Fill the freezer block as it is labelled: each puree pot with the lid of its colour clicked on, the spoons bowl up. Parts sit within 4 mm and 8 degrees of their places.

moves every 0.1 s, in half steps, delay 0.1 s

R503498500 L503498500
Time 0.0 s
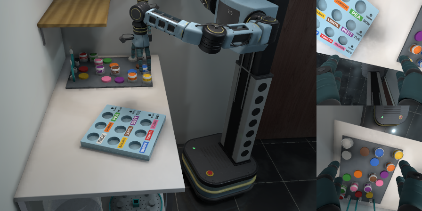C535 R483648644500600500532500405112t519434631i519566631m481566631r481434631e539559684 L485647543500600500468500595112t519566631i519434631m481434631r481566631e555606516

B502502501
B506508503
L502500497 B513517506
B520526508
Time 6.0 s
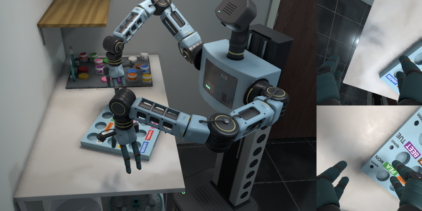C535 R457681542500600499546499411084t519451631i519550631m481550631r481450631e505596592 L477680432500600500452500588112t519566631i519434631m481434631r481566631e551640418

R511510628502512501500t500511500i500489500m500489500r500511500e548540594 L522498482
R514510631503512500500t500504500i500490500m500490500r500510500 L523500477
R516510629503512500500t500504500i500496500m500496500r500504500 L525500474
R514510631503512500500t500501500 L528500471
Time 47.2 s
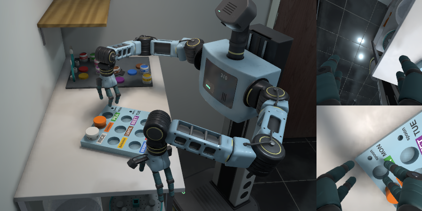C535 R449690535500600499564500423056t519464631i519536631m481536631r481464631e487652596 L503680406500600500452500588112t519566631i519434631m481434631r481566631e577642398

R530504633501508498500
R529502632501508498500
R528502633501508498500
R529502632501506498500
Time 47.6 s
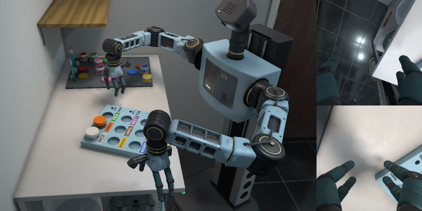C535 R453690557500600499560500420056t519464631i519536631m481536631r481464631e500646614 L503680406500600500452500588112t519566631i519434631m481434631r481566631e577642398

R529502632501506498500
R529502632501508498500
R527502631500508500500e593454540
R529502632500508500500e588464531
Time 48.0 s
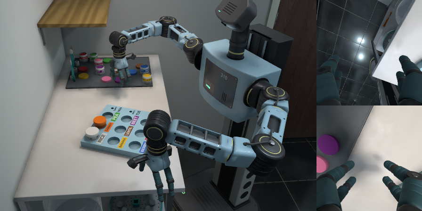C535 R458691580500600499557499418056t519464631i519536631m481536631r481464631e517637626 L503680406500600500452500588112t519566631i519434631m481434631r481566631e577642398

R530502630502508501500
R530502630503508500500
R529502629503508500500
R529502629501508498500
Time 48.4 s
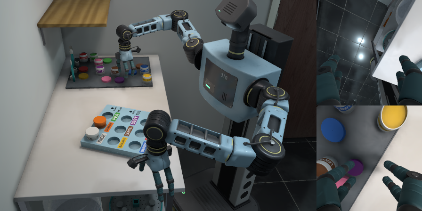C535 R462692603500600499553499415056t519464631i519536631m481536631r481464631e532631631 L503680406500600500452500588112t519566631i519434631m481434631r481566631e577642398

R527502625501508498500
R526502617
R520500592502506501500
R516500564e519504502
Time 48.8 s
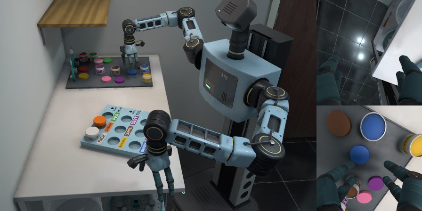C535 R466693624501600499550499413056t519464631i519536631m481536631r481464631e541627631 L503680406500600500452500588112t519566631i519434631m481434631r481566631e577642398

R510500533e509506502
hold
R503498502
hold
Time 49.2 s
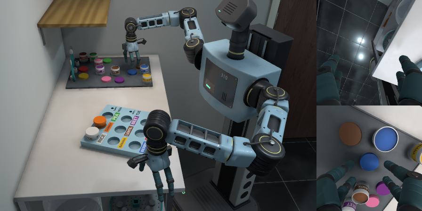C535 R468693630500600499548499412056t519464631i519536631m481536631r481464631e544628632 L503680406500600500452500588112t519566631i519434631m481434631r481566631e577642398

hold
hold
hold
R502498497
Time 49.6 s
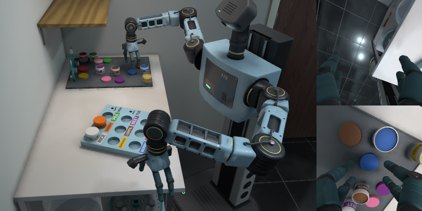C535 R468693630500600499548499412056t519464631i519536631m481536631r481464631e544628632 L503680406500600500452500588112t519566631i519434631m481434631r481566631e577642398

hold
hold
hold
R504506498
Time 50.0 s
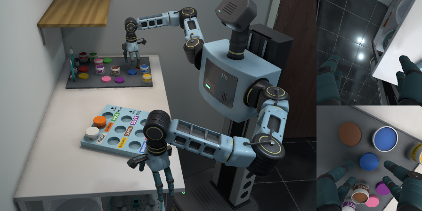C535 R468693630500600500548500412056t519464631i519536631m481536631r481464631e544628632 L503680406500600500452500588112t519566631i519434631m481434631r481566631e577642398

R504518498
R503538500503500500500
R503554500
R503558500
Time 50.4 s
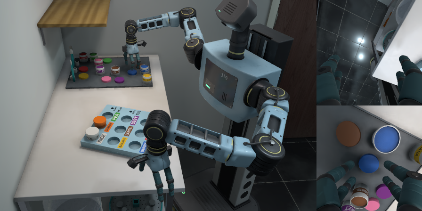C535 R468697630500600500548500412056t519464631i519536631m481536631r481464631e543628632 L503680406500600500452500588112t519566631i519434631m481434631r481566631e577642398

R503552500
R503538500
R503526500
hold
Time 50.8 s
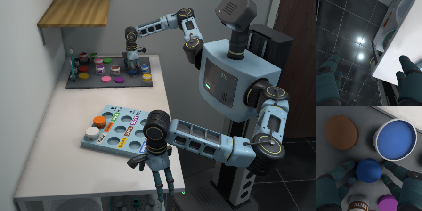C535 R468706630501600501548500412056t519464631i519536631m481536631r481464631e541628632 L503680406500600500452500588112t519566631i519434631m481434631r481566631e577642398

hold
R503504500
R503504500500500500500
hold
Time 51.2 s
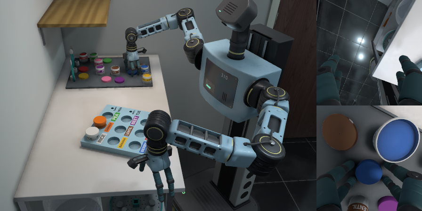C535 R468706630500600500548500412056t519464631i519536631m481536631r481464631e541629632 L503680406500600500452500588112t519566631i519434631m481434631r481566631e577642398

Rm500501500
Rt500512500i500488501m500488500r500512500
hold
Rt500512500i500489500r500512500
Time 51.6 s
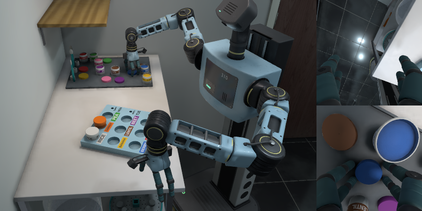C535 R468706629500600500548500412048t519467632i519531631m481534631r481469631e541629632 L503680405500600500452500588112t519566631i519434631m481434631r481566631e577642398

Rt500506500i500500499m500495500r500499500
Rt500502499i500495499m500495499r500505499
Rt500506498i500488497m500489497r500511497
Rt500510497i500482496m500483496r500517496
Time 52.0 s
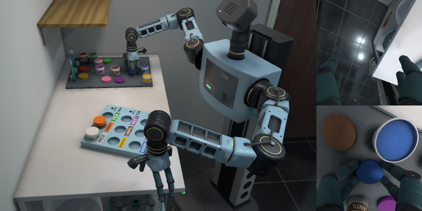C535 R468706629500600500548500412041t519472631i519530631m481531631r481471631e541629632 L503680405500600500452500588112t519566631i519434631m481434631r481566631e577642398

Rm500482496r500517496
R502504501i500483496
Rm500484496
hold
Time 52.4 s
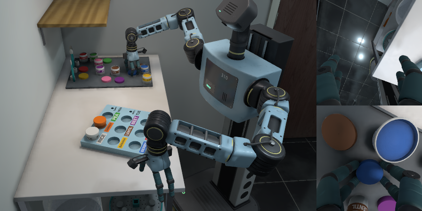C535 R468706629500600500548500412039t519474631i519528631m481529631r481472631e541629632 L503680405500600500452500588112t519566631i519434631m481434631r481566631e577642398

hold
R502490501
R502472501
R507440501e517496501
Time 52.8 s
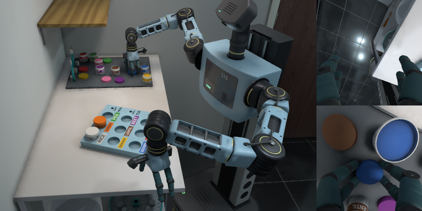C535 R468706630500600500548500412038t519474631i519528631m481529631r481472631e541629632 L503680406500600500452500588112t519566631i519434631m481434631r481566631e577642398

R516414500
R528410499
R543424500
R563452501
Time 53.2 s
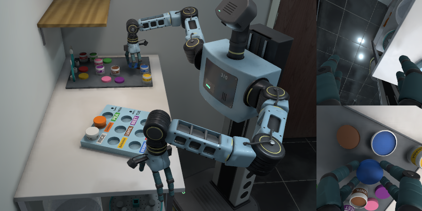C535 R471693630500600500548500412038t519474631i519528631m481529631r481472631e546627632 L503680406500600500452500588112t519566631i519434631m481434631r481566631e577642398

R580474502
R577490502e571492490
R563496501
R537498501
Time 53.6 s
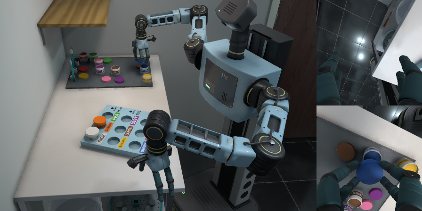C535 R483688630500600501548501412038t519474631i519528631m481529631r481472631e558624630 L503680406500600500452500588112t519566631i519434631m481434631r481566631e577642398

hold
R506500499
hold
hold
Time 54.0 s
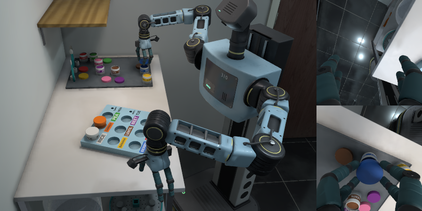C535 R485688630500600500548500412038t519474631i519528631m481529631r481472631e562624629 L503680406500600500452500588112t519566631i519434631m481434631r481566631e577642398

hold
R502512501t499512497i500479494m500479494r500522493
R503526502t499513497i500478494m500478494r500523493
R503536502
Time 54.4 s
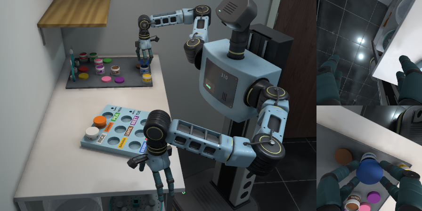C535 R486689630500600500548500412038t519474631i519528631m481529631r481472631e561624629 L503680406500600500452500588112t519566631i519434631m481434631r481566631e577642398

R502536501
R503532500t500508498i500485496m500484496r500516495
R503528500
R503526500r500517495
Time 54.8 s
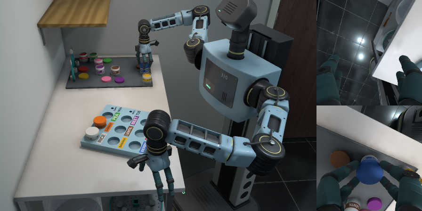C535 R486696630500600500548500412038t519474631i519528631m481529631r481472631e560624630 L503680406500600500452500588112t519566631i519434631m481434631r481566631e577642398

R503524500
R503526500t499509498i501483496m501483496r500518495
R502530501t499512497i500482495m500482495r500520495
R500530503t499513497i500480494m500480495r500522494
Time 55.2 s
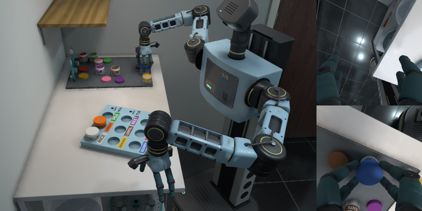C535 R486698630500600501548501412037t519473631i519527630m481528630r481471630e560624630 L503680405500600500452500588112t519566631i519434631m481434631r481566631e577642398

R500526503498500499500t499514496i500479494m500479494r500523493
R499504504500500500500
hold
hold
